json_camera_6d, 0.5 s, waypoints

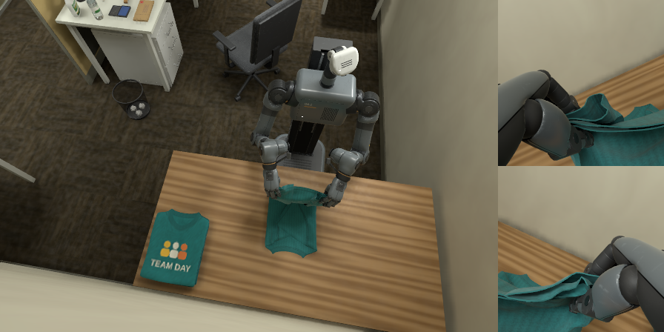R 136 131 1373, 27 64 72, -16 77 -62, 0, tips 15 38 125, 24 51 125, 6 53 125, -13 48 121. L 342 161 1361, -35 55 76, 18 -76 63, 0, tips 17 -37 124, 24 -52 125, 6 -54 125, -13 -47 121. Base. Camera 1557, 0 -41 -91
{"right": {"position": [0.136, 0.131, 1.373], "rotation": [0.950, -0.054, -0.309, -0.158, 0.770, -0.619], "gripper": 0.000, "thumb": [0.015, 0.038, 0.125], "index": [0.024, 0.051, 0.125], "middle": [0.006, 0.053, 0.125], "ring": [-0.013, 0.048, 0.121]}, "left": {"position": [0.342, 0.161, 1.361], "rotation": [-0.921, -0.353, -0.168, 0.177, -0.760, 0.626], "gripper": 0.000, "thumb": [0.017, -0.037, 0.124], "index": [0.024, -0.052, 0.125], "middle": [0.006, -0.054, 0.125], "ring": [-0.013, -0.047, 0.121]}, "base": [0.000, 0.000, 0.000]}

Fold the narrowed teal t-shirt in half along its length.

{"right": {"position": [0.136, 0.127, 1.373], "rotation": [0.950, -0.054, -0.309, -0.158, 0.770, -0.618], "gripper": 0.000, "thumb": [0.022, 0.076, 0.106], "index": [0.022, 0.030, 0.115], "middle": [0.006, 0.042, 0.119], "ring": [-0.012, 0.048, 0.120]}, "left": {"position": [0.343, 0.158, 1.361], "rotation": [-0.920, -0.353, -0.167, 0.177, -0.757, 0.629], "gripper": 0.000, "thumb": [0.022, -0.072, 0.106], "index": [0.022, -0.031, 0.115], "middle": [0.006, -0.042, 0.119], "ring": [-0.013, -0.047, 0.121]}, "base": [0.030, 0.000, 0.000]}
